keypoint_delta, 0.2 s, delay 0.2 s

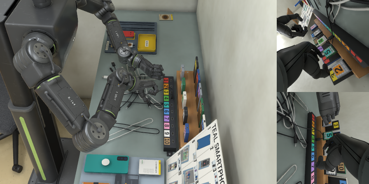R 66 1012 971, 47 84 -27, 67 -14 73, 12, tips 14 22 91, 14 57 92, 5 36 63, -9 33 55, -18 32 50. L 124 1000 1126, 98 14 12, -12 0 99, 13, tips 14 -22 90, 14 -57 92, 5 -37 62, -8 -34 55, -18 -33 50. Base. Camera 1109, 0 71 71, 100 0 0

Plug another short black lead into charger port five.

R526510508431527532440532524t500500500i500500500m500500500r500500500l500500500 L509501503499501505500501496t500500500i499500500m500500500r500500500l500500500 B500500500
